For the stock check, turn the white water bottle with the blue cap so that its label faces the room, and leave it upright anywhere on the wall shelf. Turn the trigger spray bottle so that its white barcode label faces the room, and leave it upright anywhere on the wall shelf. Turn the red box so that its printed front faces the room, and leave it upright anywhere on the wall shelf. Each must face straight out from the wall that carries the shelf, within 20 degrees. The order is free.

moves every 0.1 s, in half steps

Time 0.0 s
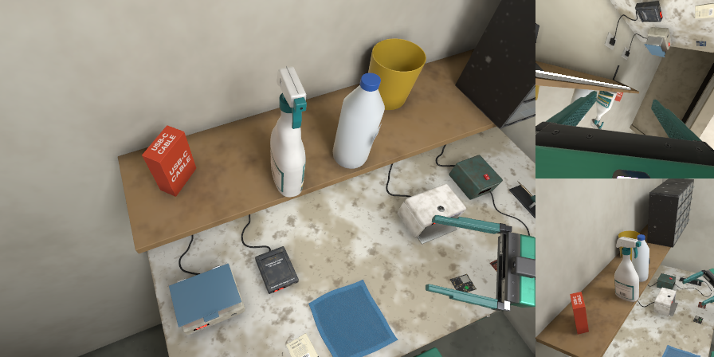C556 R578673315404508527475524406128e655656202

R500498497
R499494501509500497500
R491486508521500491500
R483478519539500482500
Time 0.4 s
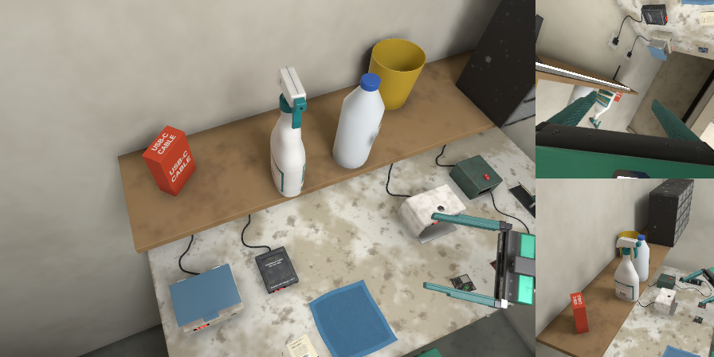C556 R577672316405509528476534409128e654655202

R478472529553500477500
R475466535561500474500
R472464535566498470497
R471462536567496469500
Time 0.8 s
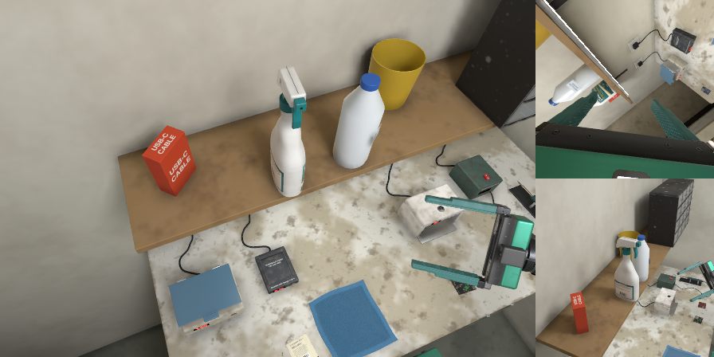C556 R571665324407515532489574433125e648649206

R471462539569496468494
R472462538566496467500
R469464538567494466494
R471462539567492466500
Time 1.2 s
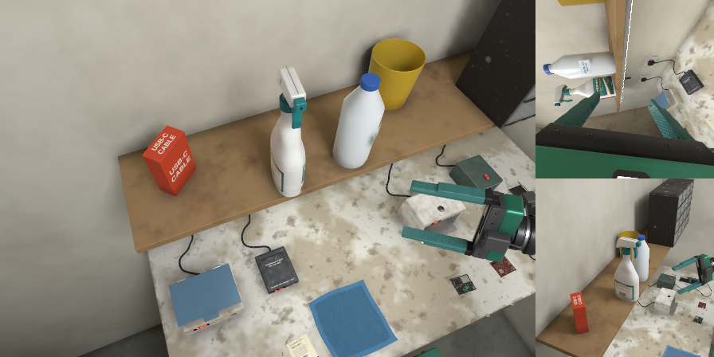C556 R565658332409520537512596476113e640643210

R471462539566492465496
R472464538563492465500
R471462539564490463500
R471464539563488462500
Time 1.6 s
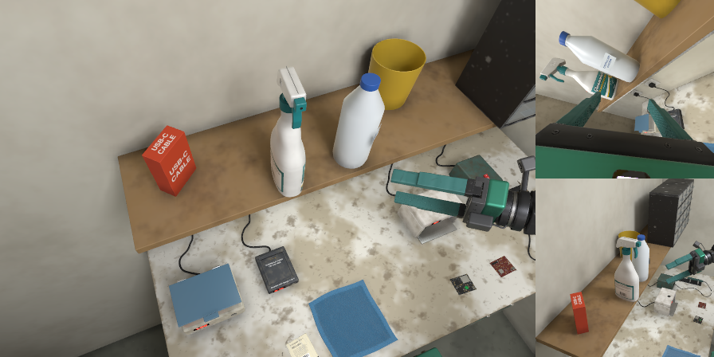C556 R559651341413526541537590522109e633638215

R472464538563488462500
R471466539560486462500
R474468536555486464500
R475474532547488468500
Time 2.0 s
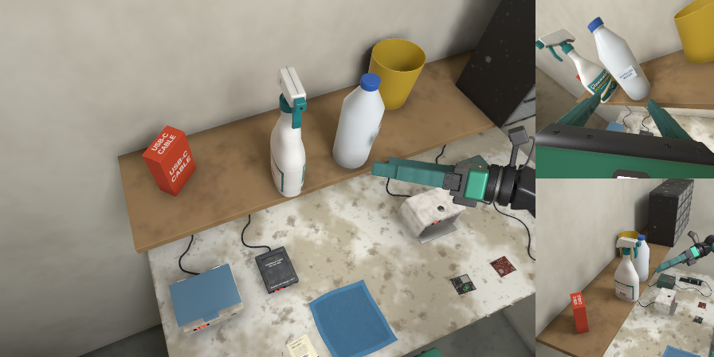C556 R553644349416532544554560559109e625634222

R482480525540490475500
R488486517526494484500
hold
hold
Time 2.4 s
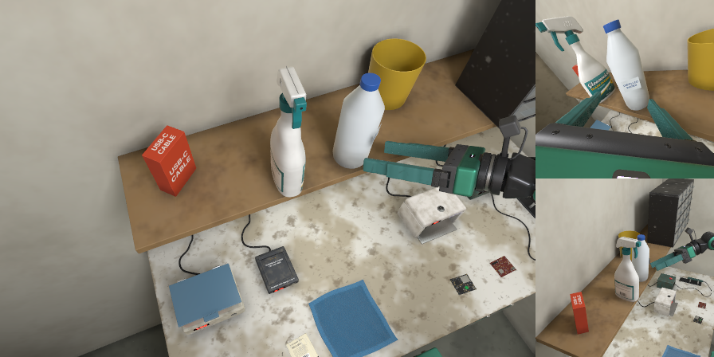C556 R550642353418533546557545569109e622633225

hold
hold
hold
R502498493
hold
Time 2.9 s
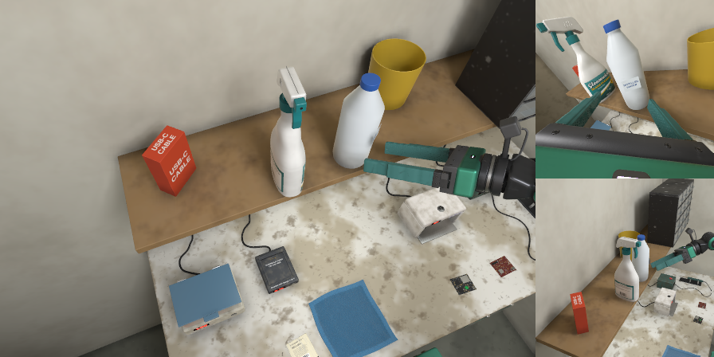C556 R551642352418533546557545569109e622633224

hold
R500498497
hold
R497496500503498497500
R484488515510496490500
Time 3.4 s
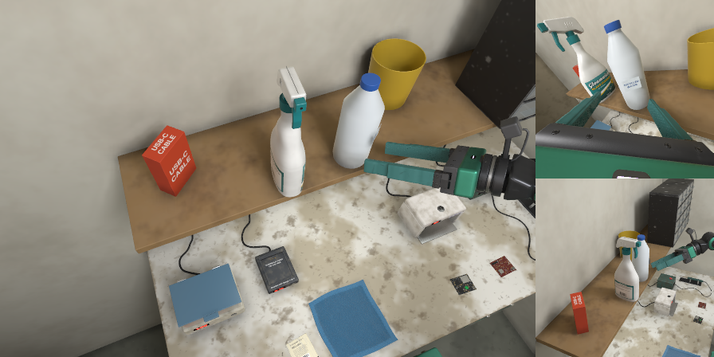C556 R550642352418533546557544569109e622633224

R471480530519496482500
R464474543527494477500
R462472547530492474500
R459474547527492474500
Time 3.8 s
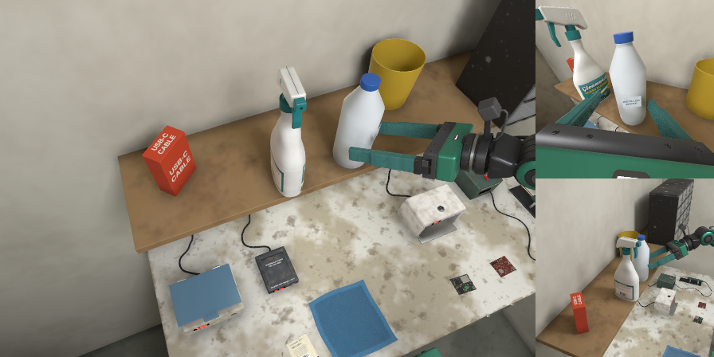C556 R543638361421538548558523578109e616630232

R458474537525492476500
R463476530522494479500
R473482523517496483500
R486488511
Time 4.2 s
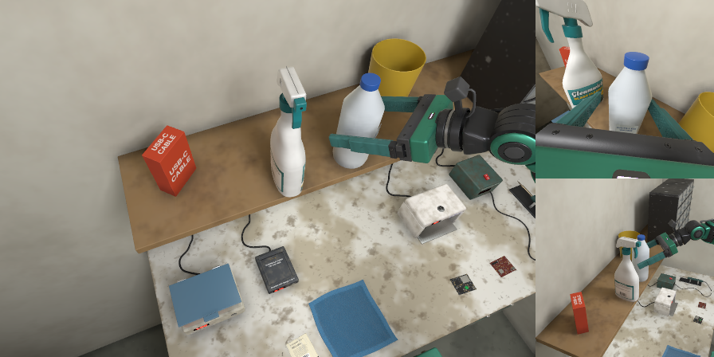C556 R536633368425543550556502583109e610628239

hold
R502498496501500501500
R500498497501498501464
R500498497
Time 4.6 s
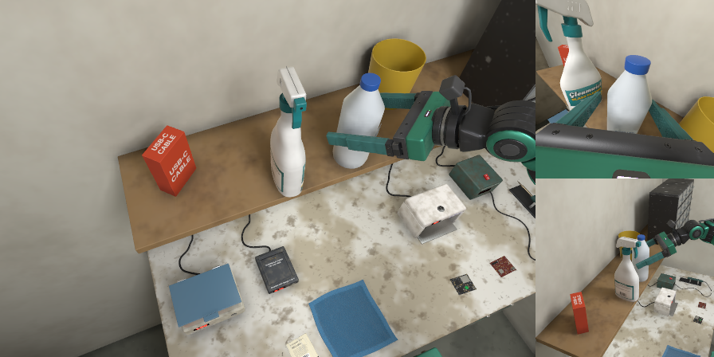C556 R535633369425542551556500583109e610628240

R500498497500500500500
hold
hold
R500498497500500500497
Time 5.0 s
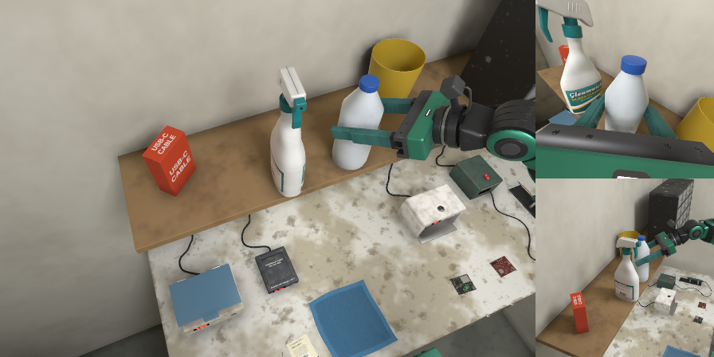C556 R535633369425542550556500583074e609628240

hold
hold
hold
R500490497
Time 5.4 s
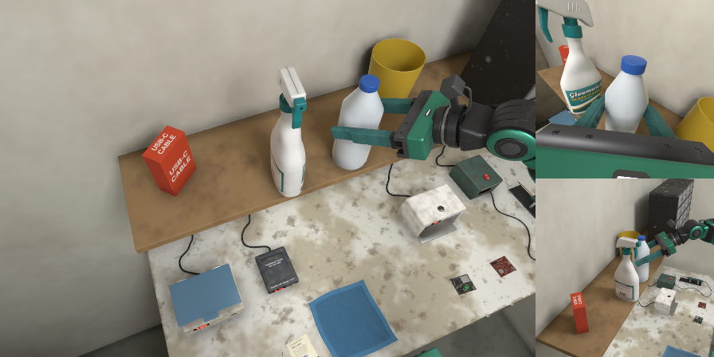C556 R535633369425542550556500583074e609628240

R500482497
R502474496
R503474494
R503480494
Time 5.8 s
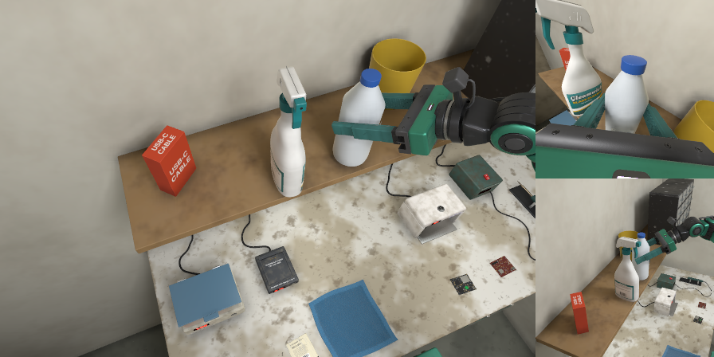C556 R535630369425543550556500583074e609628242

hold
hold
hold
R497494506501510501500
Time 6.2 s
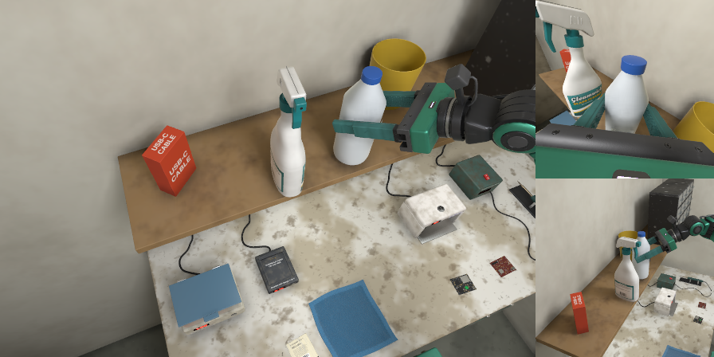C556 R535629369425543550556500583074e609628242

R491494517500518500500
R485494522500526500500
R487498529500532500500
R485496528501538501500
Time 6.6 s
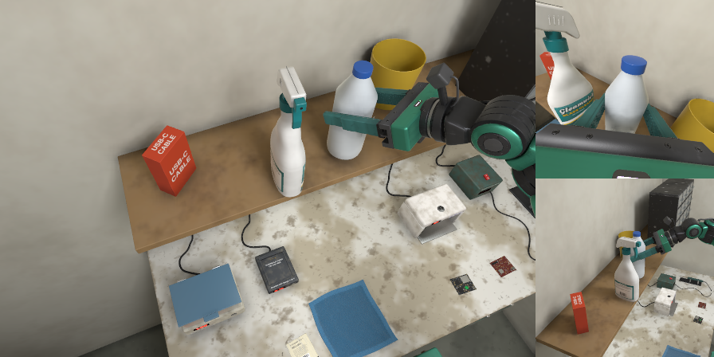C556 R532628374434542562569500573074e609628236

R487496535500540500500
R484494535500542500500
R485496534500540500500
R487496527500534500500
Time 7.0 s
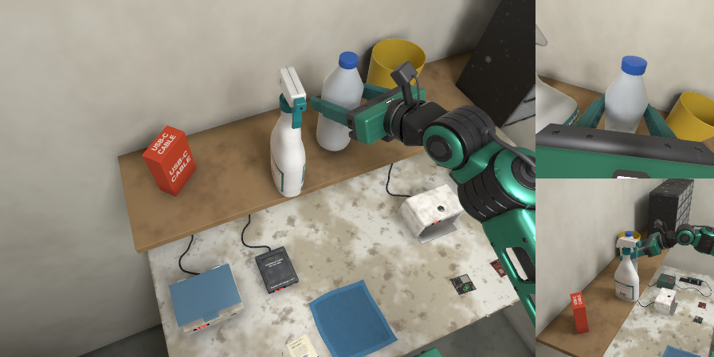C556 R529629382454543578586500551074e605628234

R491498522501530501500
R493504515501522501500
R496512507500516500500
R500516503
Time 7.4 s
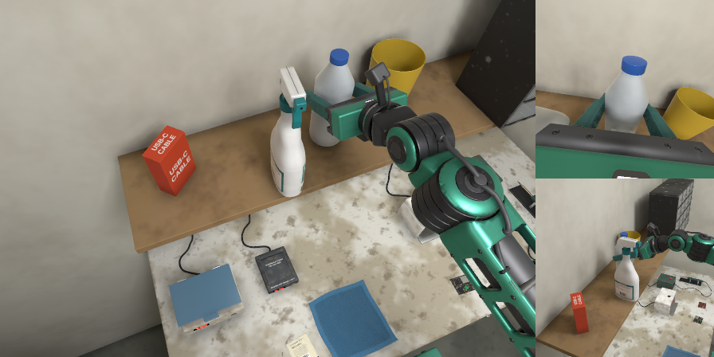C556 R527631386468542585593500536074e601628237

R499520499500502500534
hold
hold
hold
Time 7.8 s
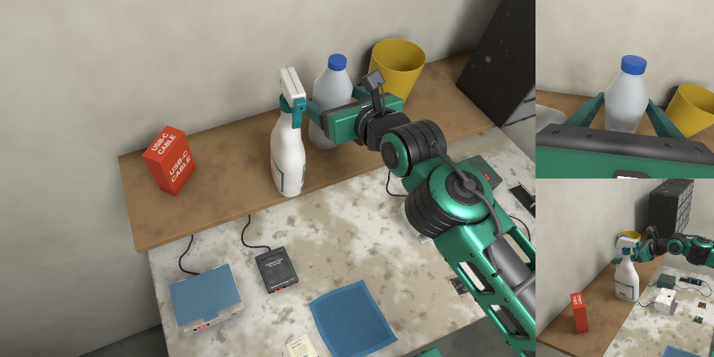C556 R527633386468542585594500535107e601628237

R500500497
hold
hold
hold
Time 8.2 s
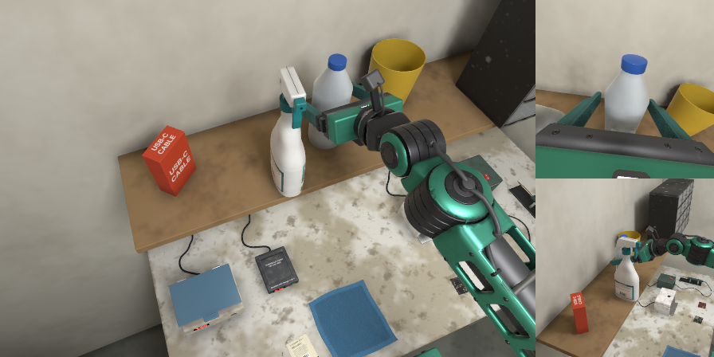C556 R527633386468542585594500535108e601628237

R509488475500498500500
R515478449500492500500
R523466426501488501500
R524464418500486500503
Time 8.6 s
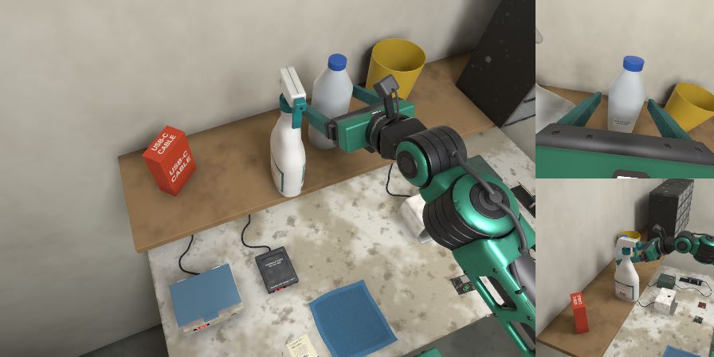C556 R529630378464542583592500539108e605629230

R523458403500484500500
R514458396500482500500
R491460387499480501500
R467468388497480500500
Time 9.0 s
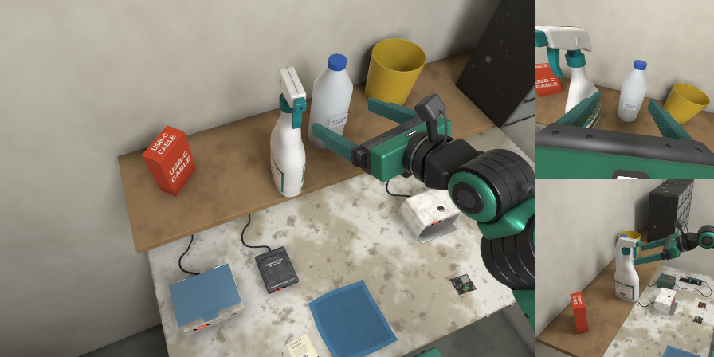C556 R532622358454542579586500550111e614633218

R440474391499482499500
R423482405500486500500
R404488412500488500500
R401494423500488500500
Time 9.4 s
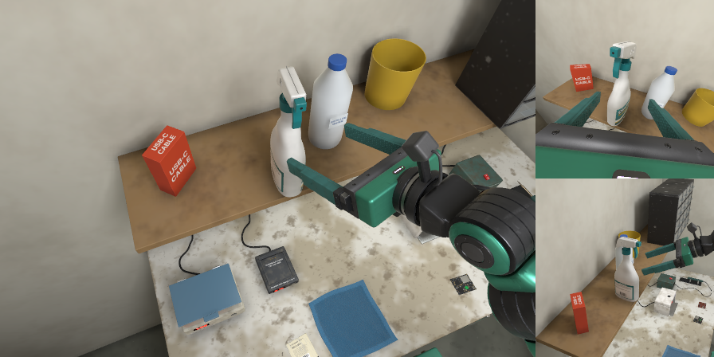C556 R517618337446542573581500559111e616635213

R391502435500488500500
R386506454500488500500
R379516478500484500500
R381526503500482500500
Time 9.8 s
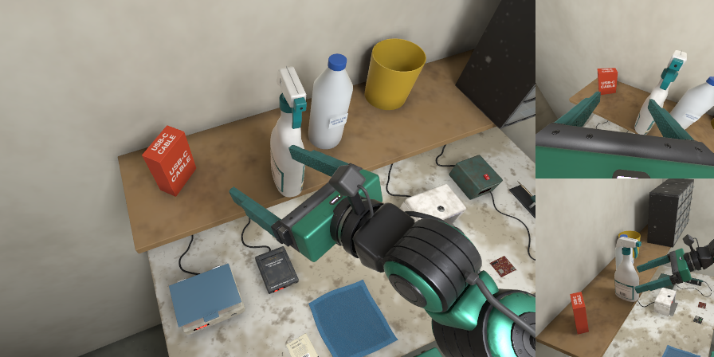C556 R493620327440543568575499566111e610632218

R390534530500482503500
R396540544501480501500
R404544556501480501500
R415540553501482501500
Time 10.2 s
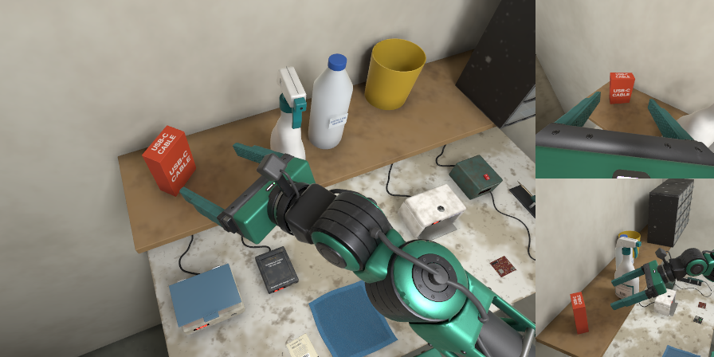C556 R472628336432542560566500575111e601628233

R430534548501486501500
R450524534501490501500
R473512518
hold
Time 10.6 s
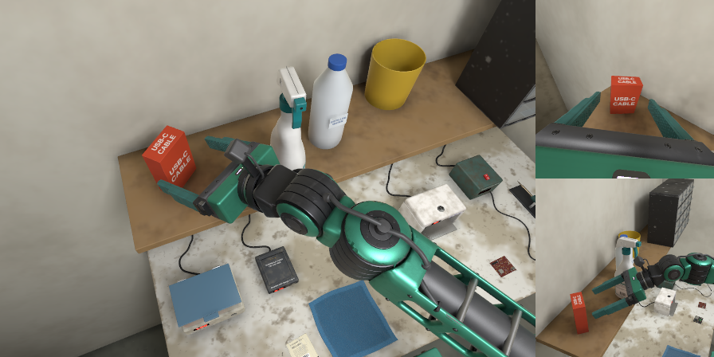C556 R460634344428542555560500580111e595627244

hold
hold
hold
hold
R483506508500496500500
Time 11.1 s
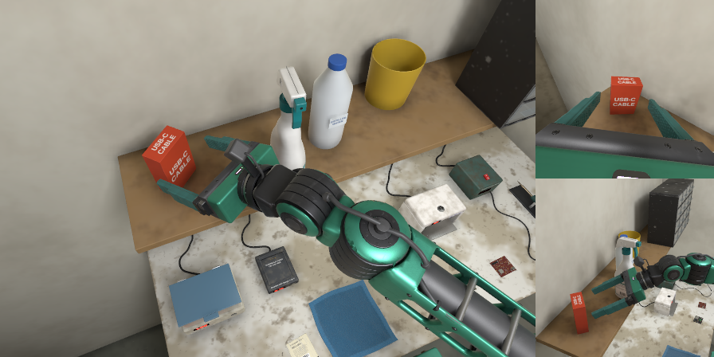C556 R460634344427542555560500580111e595627244

R463516519500490500500
R448524530499488499500
R450522529500488500500
R446524530500488500500
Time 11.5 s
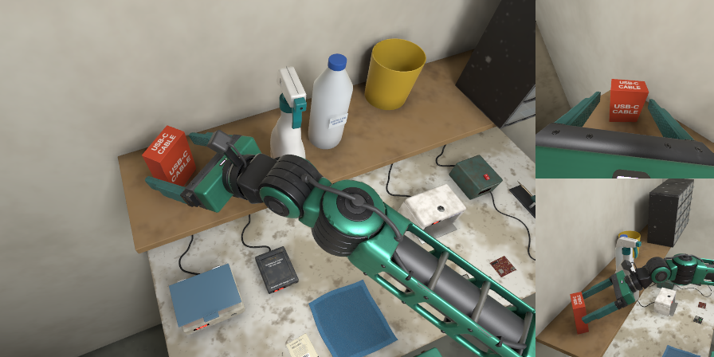C556 R451639349424543549554500584111e589627253

R448522527501488501500
R444524526499490501500
R447522523499490501500
R454516519501490501500
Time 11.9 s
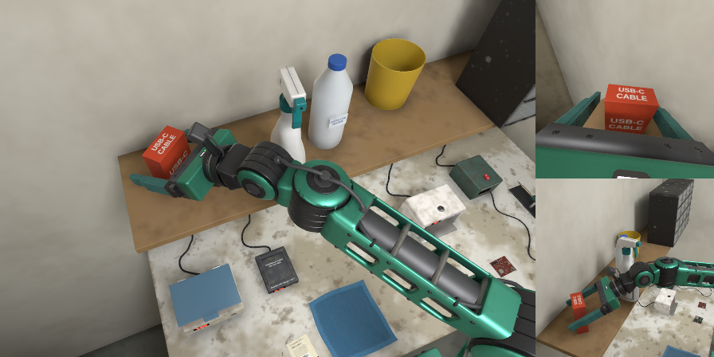C556 R439644355420543543547500588111e581629264

R469512516501490501500
R483506505
R496502501500498500500
hold
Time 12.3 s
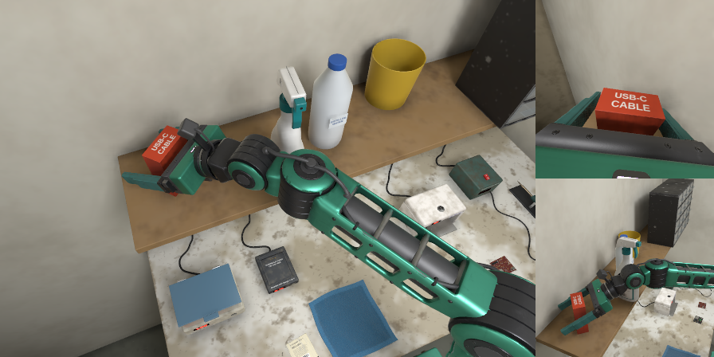C556 R435646358418542539543500590111e578630269

R503498497500500500468
hold
hold
hold
hold
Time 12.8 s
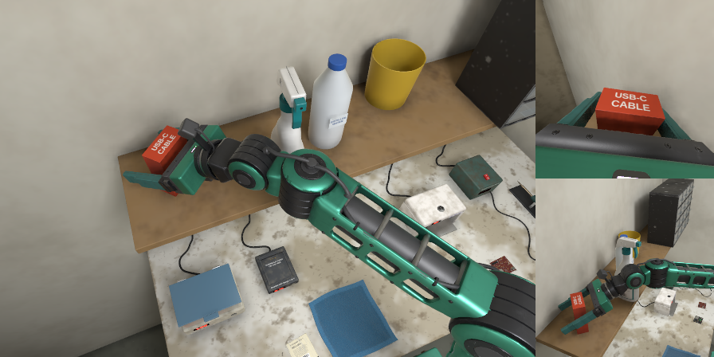C556 R435646358418542539543500590090e578630269

hold
R500496497
R500490497
R500482497
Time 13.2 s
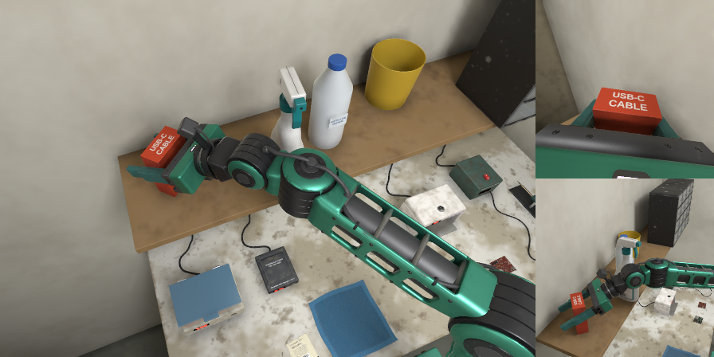C556 R435645358418542539543500590079e578630269

R502476496
R502476496
R502482496
hold
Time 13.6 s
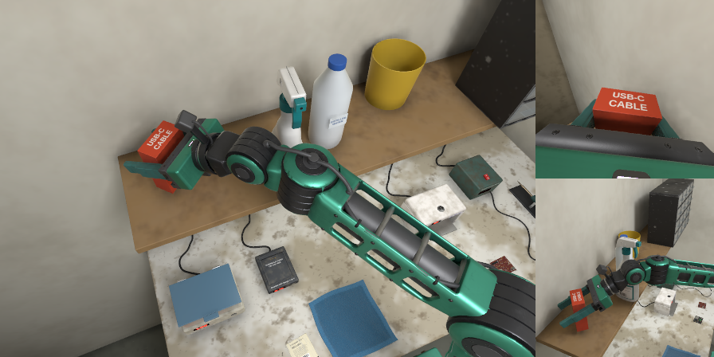C556 R435641357418542539543500590079e577630270

hold
hold
R503496500500510500500
R506496503500520500500
R507496504500530500500
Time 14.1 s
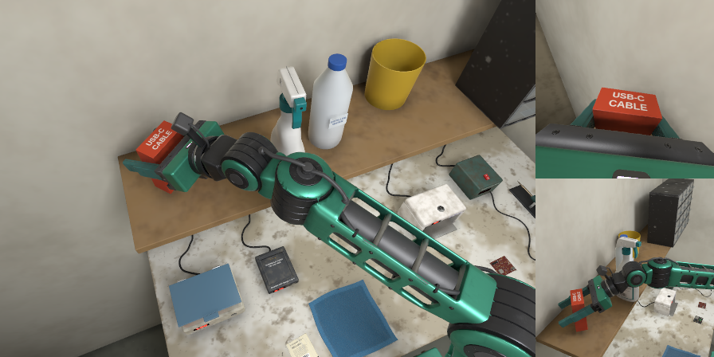C556 R435641358422542546551500586079e577630268

R511498509501540499500
R513498507501544499500
R515500507500546500500
R518498510500546500500
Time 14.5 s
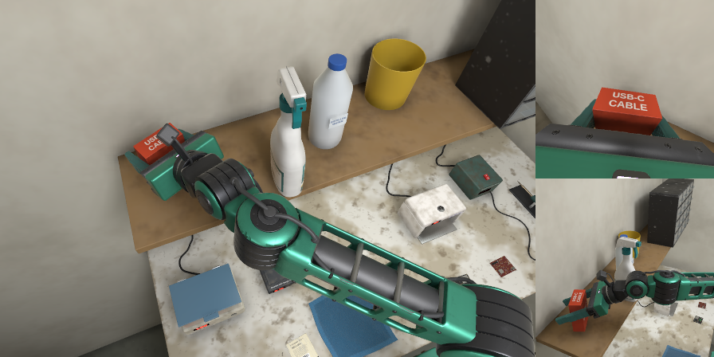C556 R438641361439542567574501567079e571631265

R517498506501546499500
R515500505501542499500
R514504503500540500500
R514508503500532500500
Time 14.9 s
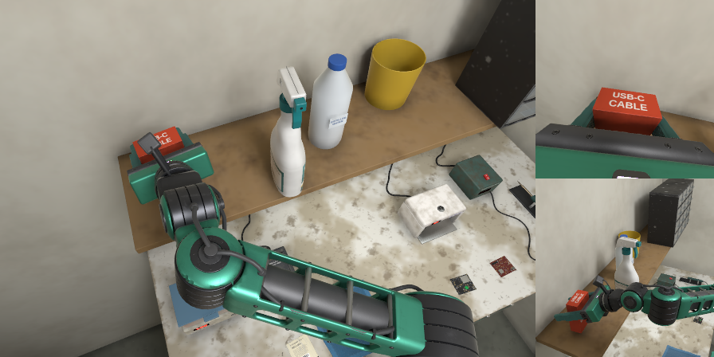C556 R441641363460542581590501544079e555635265

R507514499501522499500
R508518500501514499500
R502524496500506500532
R503514497
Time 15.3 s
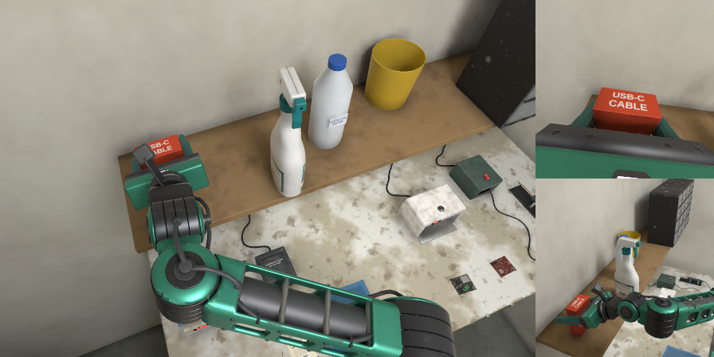C556 R442646363466542584593500537080e549638264

hold
hold
hold
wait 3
R508494473503500500500
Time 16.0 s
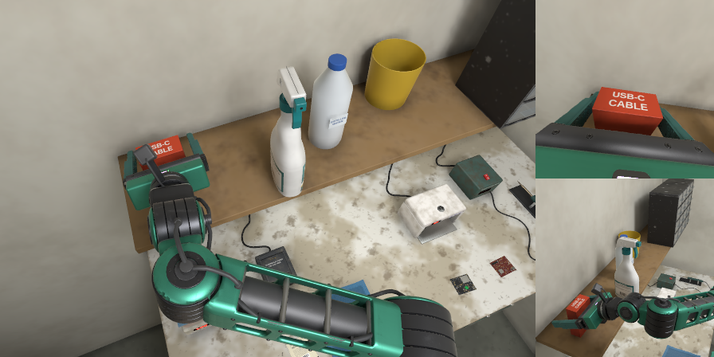C556 R442646363467542584593500537111e549638264

R518488447
R527482424504498502500
R531486426504498502500
R534486429504498502500
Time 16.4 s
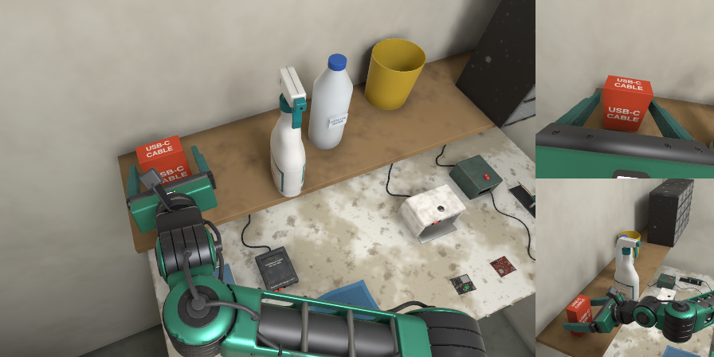C556 R447644351465539585593500538111e558634258

R537488440504500502496
R545486449
R553486452503504500487
R572482451504506502500
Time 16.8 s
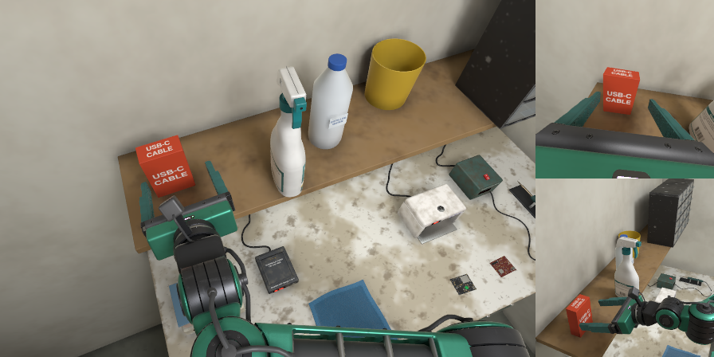C556 R456641340465537586593500537111e569630254

R586482448504506502482
R607478447506508503500
R613482450504510502500
R612486467503512500500
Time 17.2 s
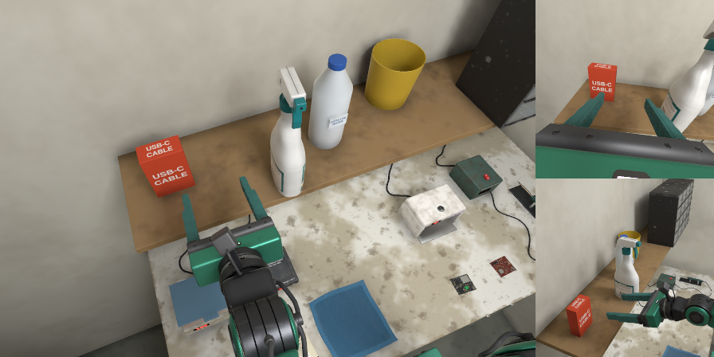C556 R477638330469532589595500533093e586627248

R609492484500512500500
R596498499497512500500
R571502510496510498500
R538504511
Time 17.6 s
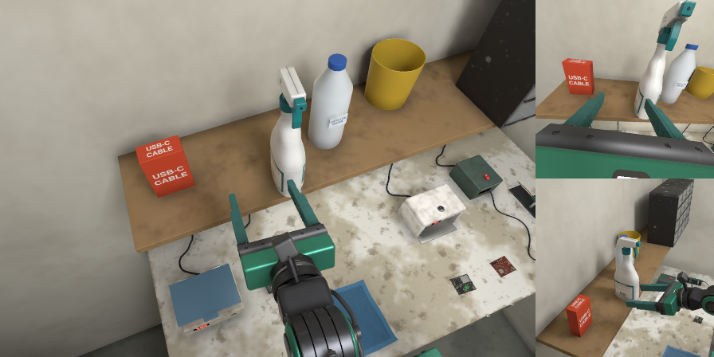C556 R496637330476533591597501526093e599627245

R516500502
hold
hold
hold
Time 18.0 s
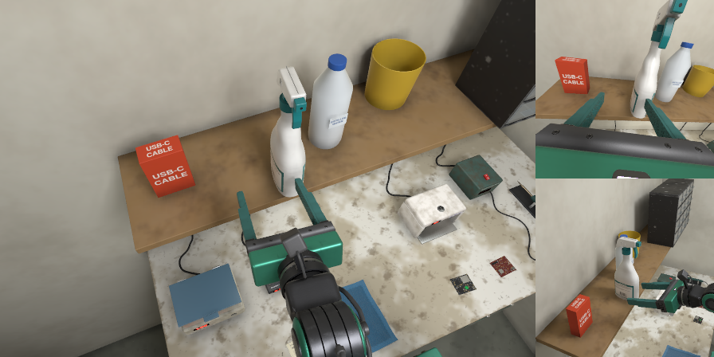C556 R498637331477534591597500525093e601627245

hold
R497498497
R497496497
hold
hold
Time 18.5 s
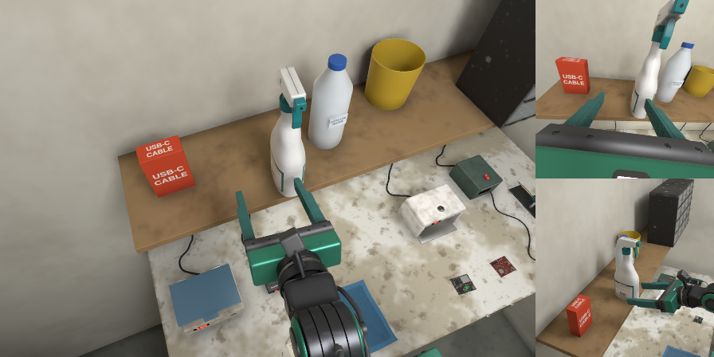C556 R498637331477534591597500525093e600627245

hold
R520502509499502499500
R536504523496502498500
R542504540494502500500
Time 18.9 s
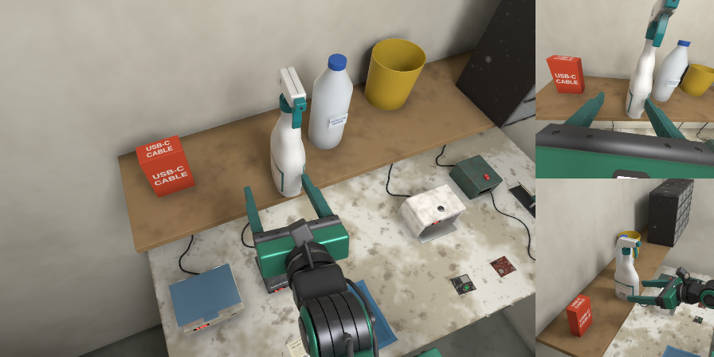C556 R502638334478536591597500524093e603627244

R533506549494500500500
R521508557496500498500
R513506560496500498500
R501506565494498497500
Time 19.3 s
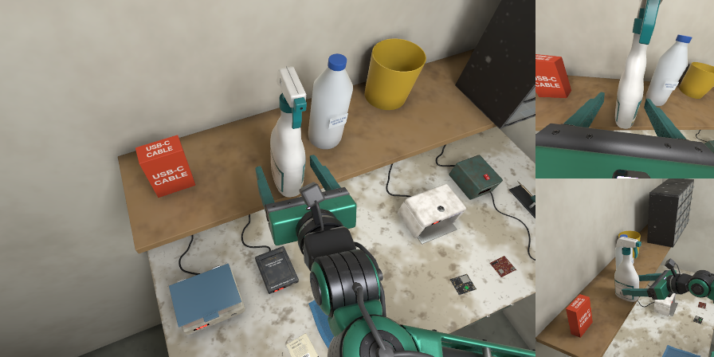C556 R506640347479539589597500523093e606627244

R497506564494498500500
R495504555496498498500
R493504539497498500500
R495500518
